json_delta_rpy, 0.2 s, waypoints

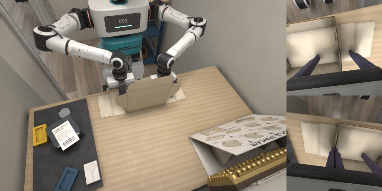R 515 -100 32, 24 0 -97, 2 100 0, 3. L 536 111 16, 15 0 -99, 2 100 0, 127. Base. Camera 938 -168 751, -50 21 -84, 31 95 6

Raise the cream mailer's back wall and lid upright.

{"right": {"position": {"x": 3.9, "y": 0.8, "z": -10.1}, "rotation": {"roll": 0.2, "pitch": 1.0, "yaw": 0.5}, "grip": 0.03}, "left": {"position": {"x": -2.7, "y": 2.7, "z": -14.2}, "rotation": {"roll": 0.4, "pitch": -1.2, "yaw": 0.7}, "grip": 1.00}, "base": {"forward": 0.1, "left": 0.0, "turn_left": 0.0}}
